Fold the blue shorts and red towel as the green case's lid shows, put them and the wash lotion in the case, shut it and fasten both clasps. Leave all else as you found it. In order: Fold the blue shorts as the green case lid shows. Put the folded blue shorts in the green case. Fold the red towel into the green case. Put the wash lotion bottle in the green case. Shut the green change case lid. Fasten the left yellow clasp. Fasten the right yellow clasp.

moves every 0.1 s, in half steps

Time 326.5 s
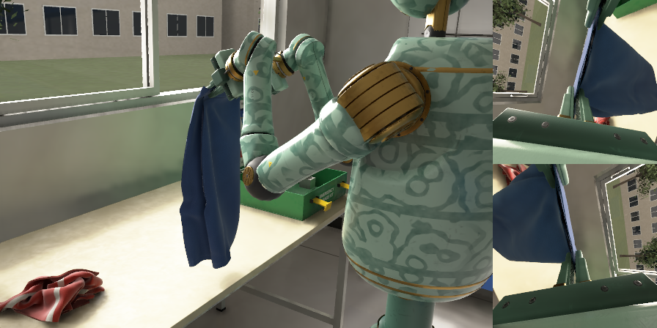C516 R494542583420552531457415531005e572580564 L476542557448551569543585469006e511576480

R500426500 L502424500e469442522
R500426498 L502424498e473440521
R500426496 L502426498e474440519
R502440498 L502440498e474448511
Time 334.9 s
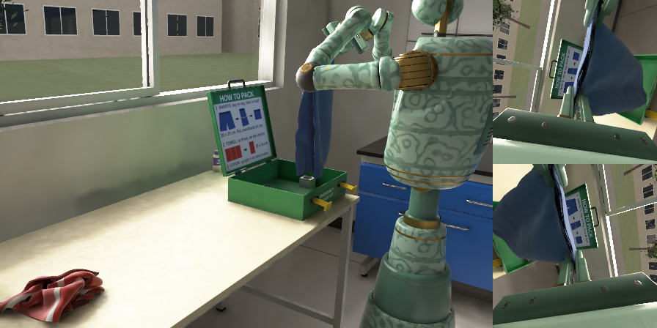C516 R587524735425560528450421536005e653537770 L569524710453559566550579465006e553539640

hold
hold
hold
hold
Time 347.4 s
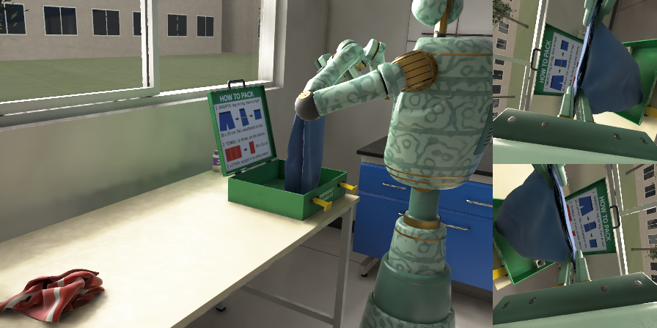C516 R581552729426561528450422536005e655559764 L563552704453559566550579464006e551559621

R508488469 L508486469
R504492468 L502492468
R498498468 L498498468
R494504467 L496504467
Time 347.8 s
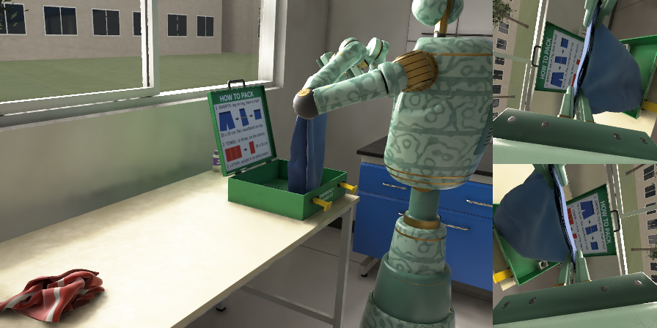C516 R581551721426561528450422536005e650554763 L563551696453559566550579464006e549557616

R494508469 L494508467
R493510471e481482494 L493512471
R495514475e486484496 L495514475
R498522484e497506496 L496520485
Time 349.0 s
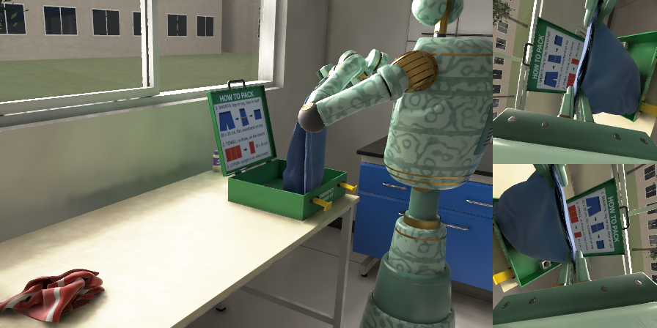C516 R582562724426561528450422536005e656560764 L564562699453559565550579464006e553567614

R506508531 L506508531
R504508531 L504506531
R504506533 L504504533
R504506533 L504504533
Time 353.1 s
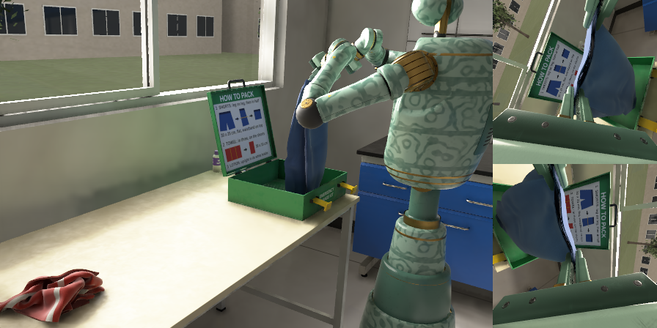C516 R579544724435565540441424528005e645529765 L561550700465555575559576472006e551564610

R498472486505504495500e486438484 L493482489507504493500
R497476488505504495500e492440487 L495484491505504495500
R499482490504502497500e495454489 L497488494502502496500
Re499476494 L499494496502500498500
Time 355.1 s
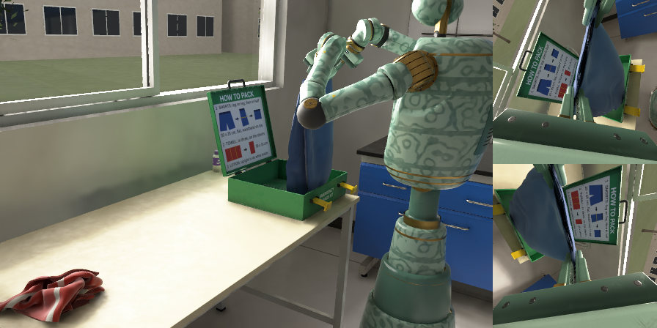C516 R580540711449573545436433537005e637505752 L559548689481562576564567461006e550561595

R502518486496504498500 L499522490498506498500
R503522488496504498500e489510493 L499524494498506498500
R501522494498504498500e490514497 L496520501
R498518502498502498500e494518501 L493516511498500500500
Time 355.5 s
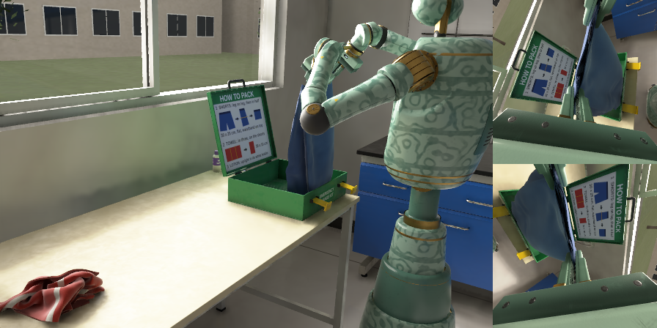C516 R580545708452575545436435541005e635506750 L558553688485563576563565458006e552564592

R493516509 L490516517e506518517
R490514517 L490514517e508518517
R490516519 L490514517
R490514517 L490514515
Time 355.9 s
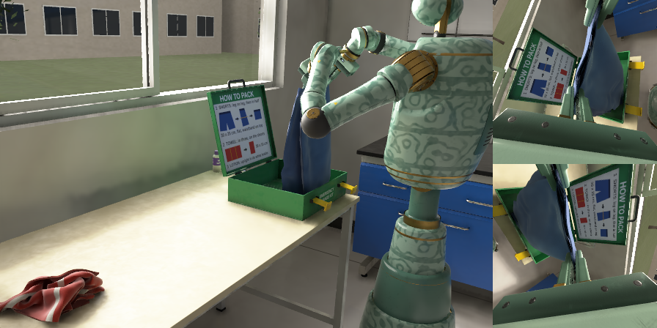C516 R577549712453576545436436541005e634512752 L555557692485564576563565458006e553568595

R490514515 L488514515
R488514517 L490512515
R488514517 L490514517
R490516517 L488514517
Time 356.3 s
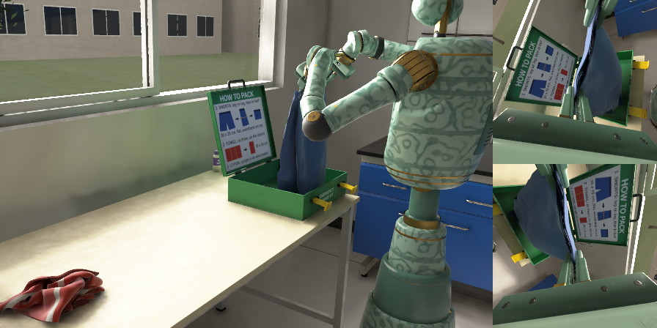C516 R575552715453576545436436541005e635517754 L553560695485564576563565458006e554570598

R488516515502500502500 L488514515502500500500
R488514515 L488514515502500502500
R488514515 L488514515
R488514517502500502500 L488514515502498502500
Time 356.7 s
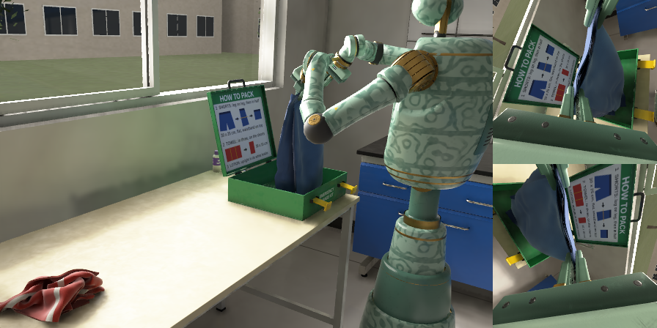C516 R571556719452575545436435541005e635522756 L550564698485563576563566458006e556573600

R488514517 L488514515
R488514515e501534504 L488514515502500500500
R488514515502500502500 L488512513502500502500
R488514515 L488512513e513516512
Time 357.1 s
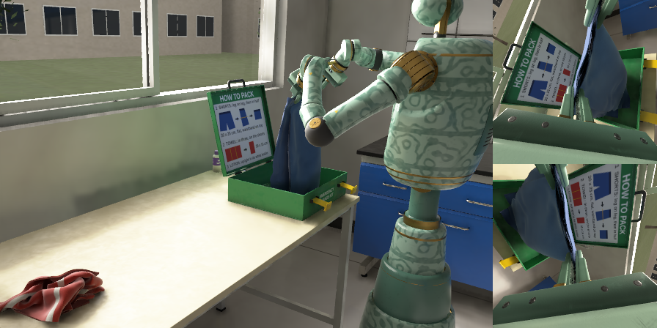C516 R569559723451574546437433540005e636529757 L547567702484562577562567459006e557576601

R491512511 L493510511502500500500e513514510
R493508507500498500500 L495508509
L498502504
R500500500
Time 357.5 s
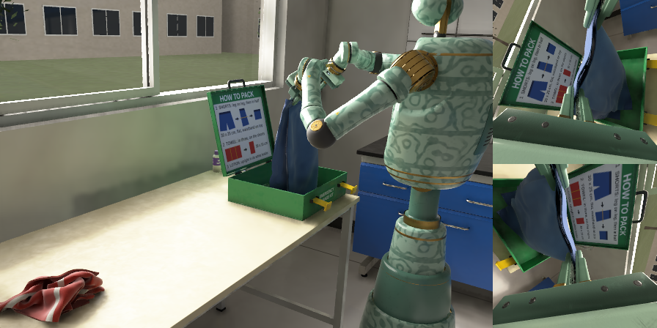C516 R567561724451574546437433539005e636532757 L546569703484562577562567460006e559577603

hold
hold
R502498500
hold
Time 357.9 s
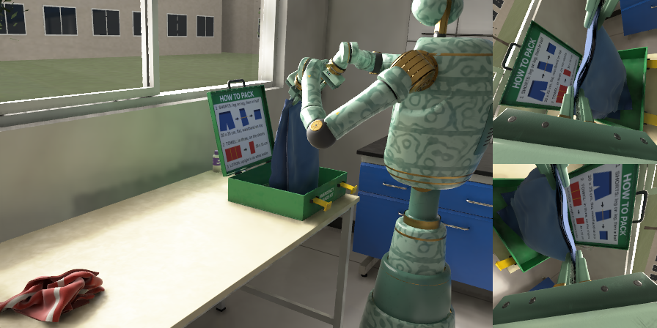C516 R567561724451574546437433539005e636532757 L546568703484562577562567460006e559577603

hold
hold
hold
hold
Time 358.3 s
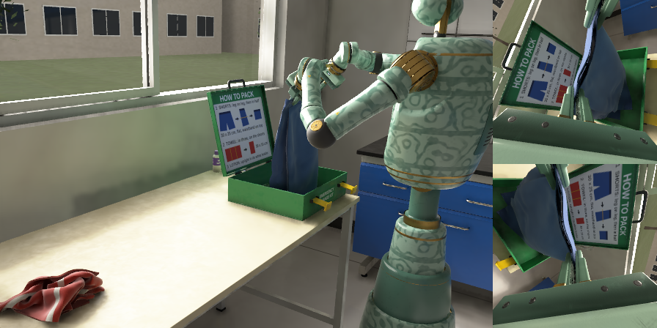C516 R567561724451574546437433539005e636532757 L546569703484562577562567460006e559577603

hold
hold
hold
hold
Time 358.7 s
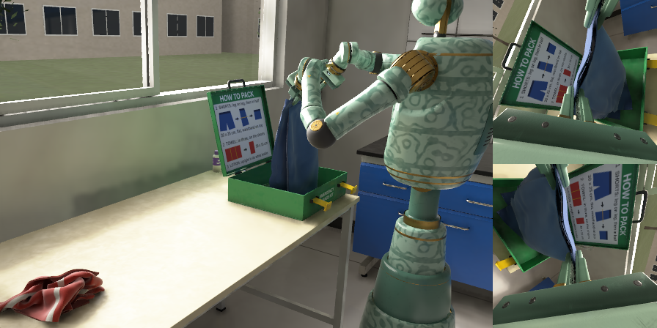C516 R567561724451574546437433539005e636532757 L546569703484562577562567460006e559577603

hold
hold
hold
hold
hold
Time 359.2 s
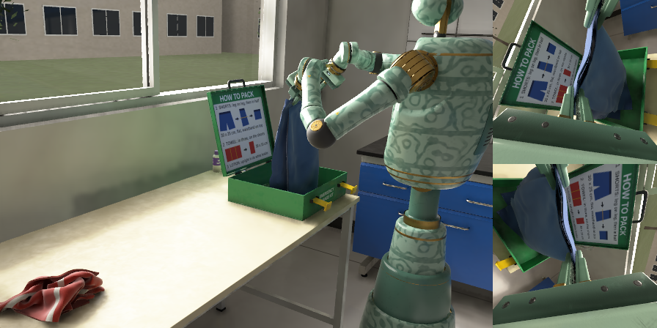C516 R567561724451574546437433539005e636532757 L546569703484562577562567460006e559577603

hold
hold
hold
hold
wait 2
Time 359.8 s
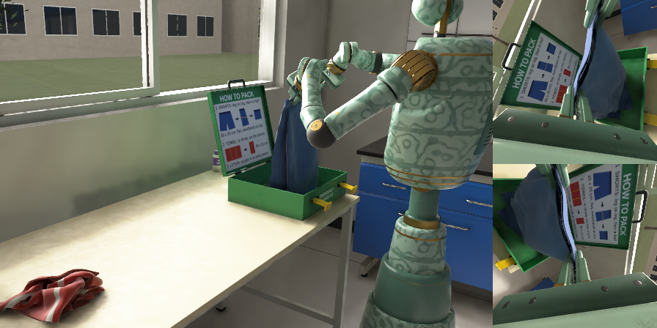C516 R567561724451574546437433539005e636532757 L546569703484562577562567460006e559577603

R501502504500502502500 L500500504500500502500
R503506508497504506500 L499502512497502506500
R504512517495504507500 L500504518497504508500
R504516521495504509500 L499504522495504509500
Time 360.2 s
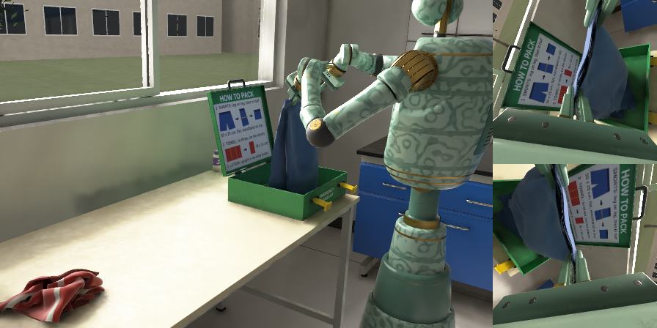C516 R567563727449573546441432543005e638535759 L545569706483562576559569457006e559577605

R503518523495506509500 L499504524495504509500
R503518523493506511500 L499504524495506509500
R502518520493506509500 L497506522495506509500
R502518520495504509500 L497506522495504509500
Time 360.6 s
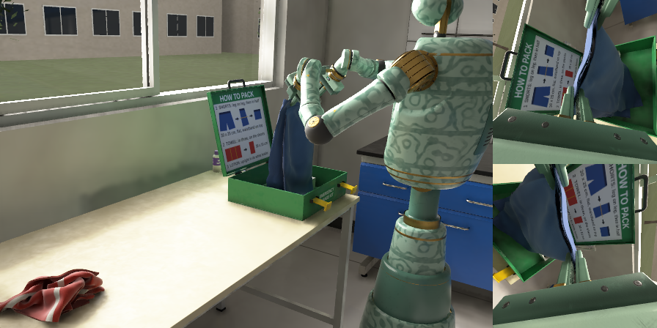C516 R568567731446571544447430548005e643541762 L545571711481565574552570452006e558576611

R497514524497502508500 L493506523495500507500
R493514523497500506500 L493506523497498506500
R489514525497500506500 L491506523499498506500
R489514523497498506500 L489506523499498506500
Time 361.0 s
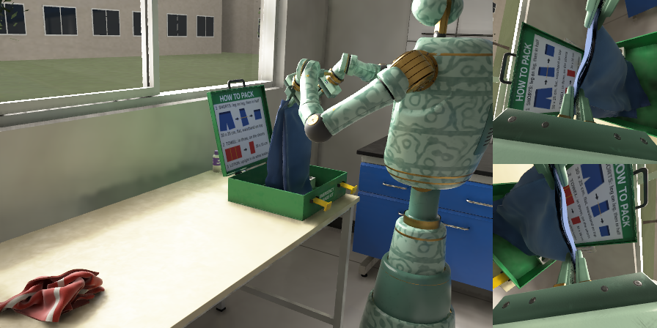C516 R566570736443570543450429549005e647545764 L543573716478565573550571451006e559576616

R489512523497498506500 L489506523497498506500
R491512523497498506500 L491508523497498506500
R491512523499498506500 L491508523499498506500
R491514523499498506500 L491506521499498506500
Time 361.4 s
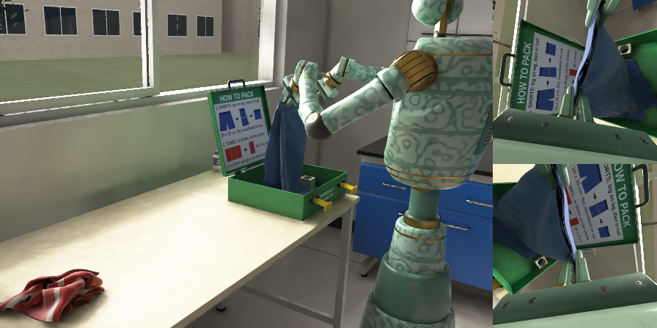C516 R564573741440568541452428550005e651548766 L540575721474566571548572450006e559575620

R489512523497498506500 L491506521499498506500
R489512523497498506500 L489508523499498506500
R489514523499498506500 L489510521
R487516521 L488512519500498504500
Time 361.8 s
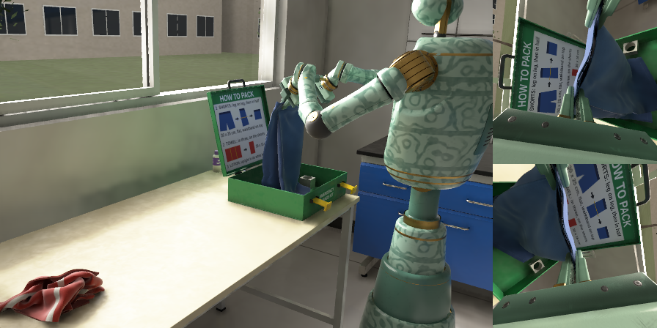C516 R561577747436566539454426550005e654551767 L538577727471565570546573450006e560575624

R486516518500498504500 L486514516
R486516518 L486514516502498502500
R486514518502498502500 L486514516
R486514518 L486514516501500504500
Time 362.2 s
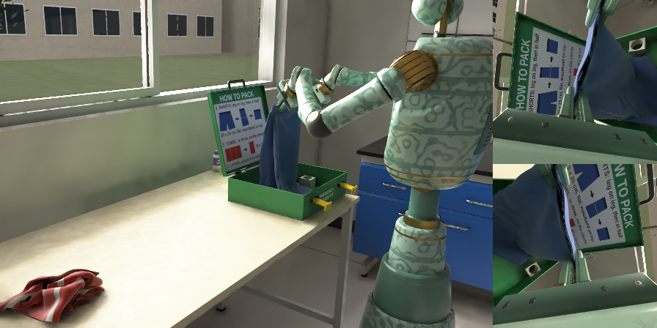C516 R557580751435565539455425549005e655552767 L534581730469565570545574451006e561575627

R484516516501500504500 L486512516501498504500
R484516516 L486512514502498502500
R486516518500498504500 L486514514502498502500
R486514518 L486514516
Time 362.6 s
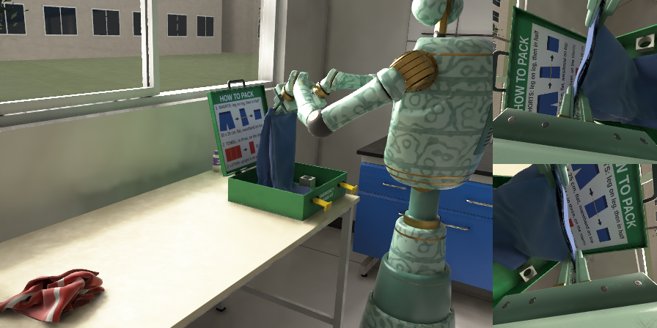C516 R554584755434564539456425548005e655554766 L531584733468564570545575452006e562574629

R486514518502498502500 L486512516502498502500
R486514518502498502500 L488512517
R488512515 L490512513501500504500
R491508509502500502500 L493508509
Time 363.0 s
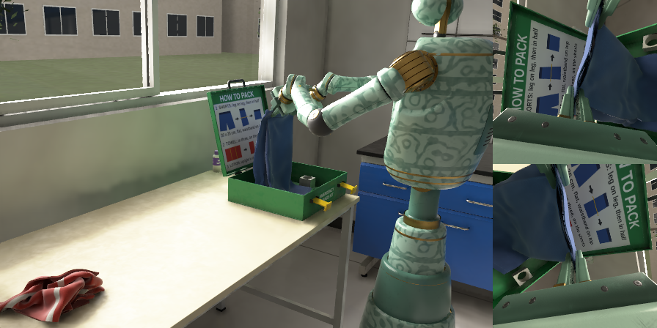C516 R550587759433563539456424547005e655555766 L528587737466563570544577453006e563574632

hold
R500500500500500502500
hold
hold
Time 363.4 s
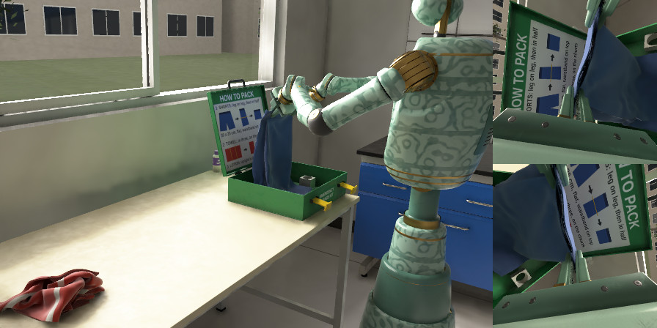C516 R550588759432562539456423547005e655555766 L528587738466562570544577453006e563574632

L500498500
hold
hold
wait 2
R496504501 L498504502502498500500
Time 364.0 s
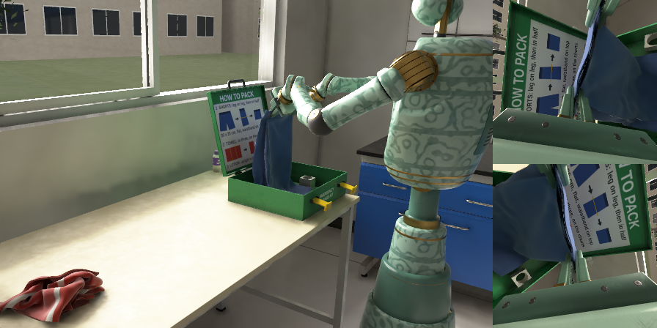C516 R550588759432562539456423547005e655555766 L528587738466562570544577453006e563574632

R491510505500498500500 L494512503502496500500
R487520510500496500500 L487522508502496500500
R482526514502494500500 L483528510500494500500
R480528516502494500500 L482530512500494498500
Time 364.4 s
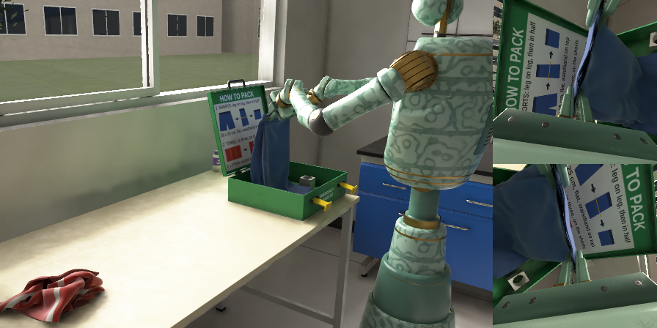C516 R548591761431562537455423546005e654556765 L526591739464562570545577455006e564574634

R480526516500494500500 L482530512502494498500
R478526513500494500500 L484530512502494500500
R480526514500494500500 L485530510502494500500
R482528514500494500500 L485532510502494500500
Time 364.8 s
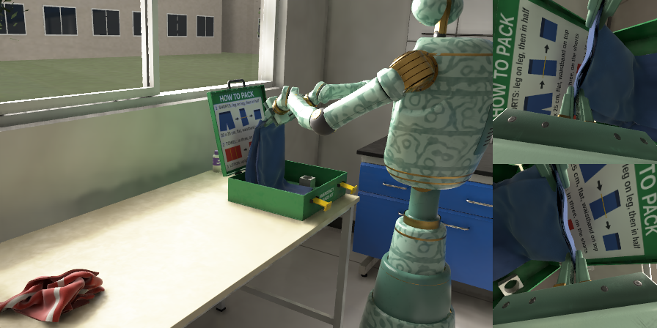C516 R543597764430563535453423543005e651558763 L522598742462562569548577457006e566574637

R482530512502494500500 L489534509500494500500
R485532510502494500500 L491536505500492500500
R489532509500492500500 L494536503500492500500
R489534509500492502500 L494536503500492500500
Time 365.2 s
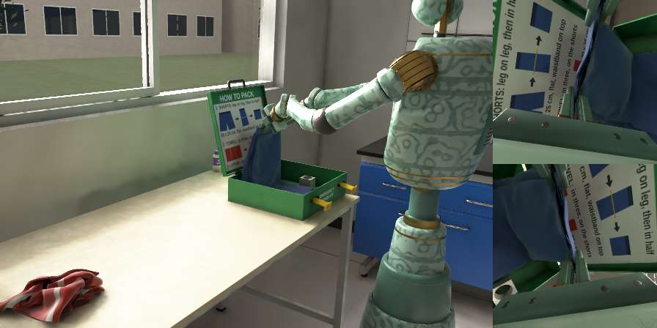C516 R538605767429563531450424540005e649559760 L519607744458562566551577460006e568575640

R489534509500494502500 L496534503500492500500
R489534509500494500500 L500532500500494500500
R491532507500494500500 L507530495500496500500
R506528497500496500500 L516526488500496500500
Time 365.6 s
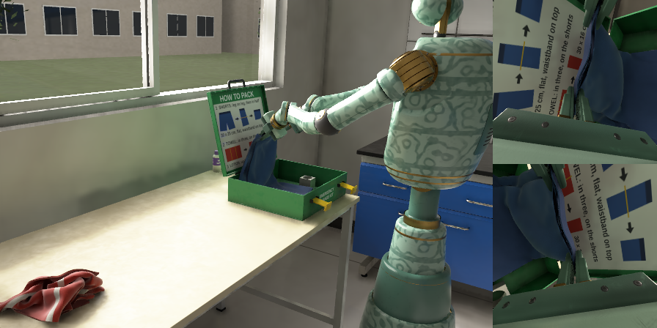C516 R536612769427563528448423538005e647561758 L518613744456562564552576462006e571576642

R522522485498496498500 L526520483498498498500
R531520480 L529518479498498498500
R531520480498498498500 L529518479498498498500
R529520479498498498500 L529520479499498496500
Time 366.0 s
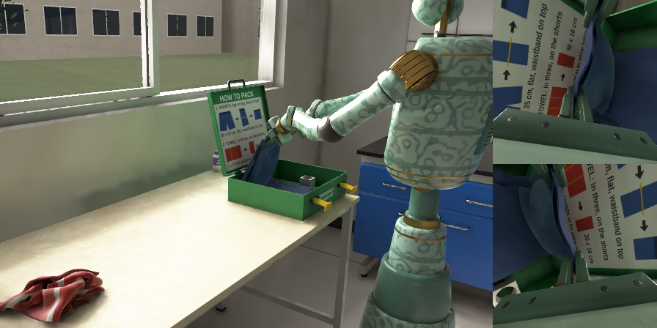C516 R541618766428564525446424538005e651564759 L524619740455564563554575462006e573581638

R529522479497498496500e517504510 L529520479499498496500
R529522477497498496500 L529520479497500496500
R531520480497500496500 L529520479497500496500
R529520479497500496500 L529520479497498496500
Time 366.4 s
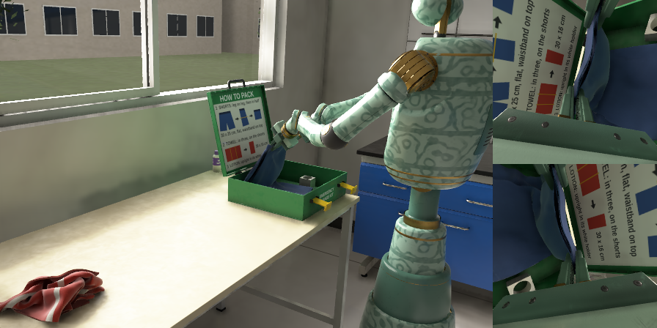C516 R546622762429566523444427539005e655566761 L529623736457566561557573461006e575586633

R529522479497498494500 L529522479497498496500
R529522479497498494500 L528520481497500496500
R531522480497498496500 L528522481497500496500
R531520480497500496500 L529520479497500496500
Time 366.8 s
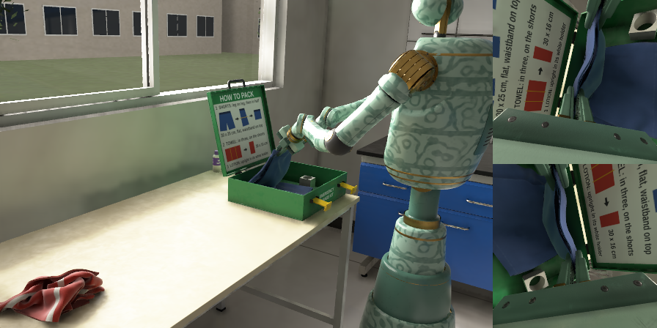C516 R553628757432570521441430540005e659568762 L536628732459569559559570460006e578590630

R529520479497500494500 L529520479497498494500
R527522479495498493500 L528522481497498494500
R527526479495498493500 L528524481497500494500
R528526481495500493500 L526528481495500493500
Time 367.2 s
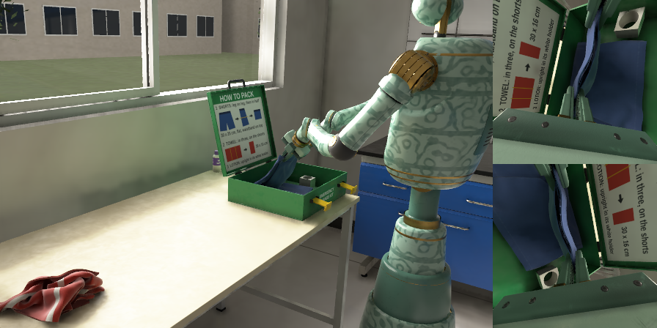C516 R559632753435573518438434542005e662570762 L542633727461572557563566459006e581593626

R528528481495500491500 L526526483495500491500
R526528481495500491500 L526526483495500491500
R526526481495500491500 L526526481495500491500
R526526481495500491500 L526528481495500493500
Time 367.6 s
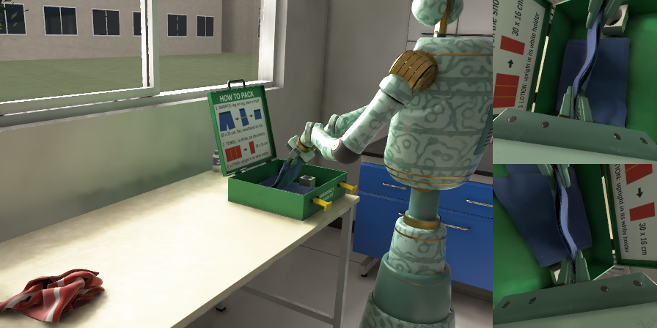C516 R565639749439578516434439544005e664572761 L548639724466577554567561457006e583595624

R526526481495500491500 L524528483495500493500
R522522485495500493500 L520520486495500493500
R515516490497500496500 L515514490
L509508495
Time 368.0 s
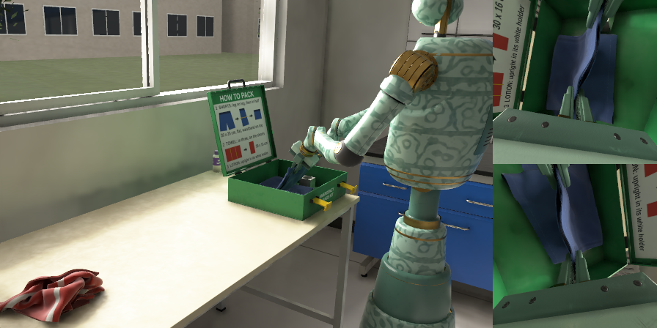C516 R569643746443581513431444546005e665574761 L552643721469580552569557455006e585597622

L502502498500500498500
hold
L500498500
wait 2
R502500498 L502500498
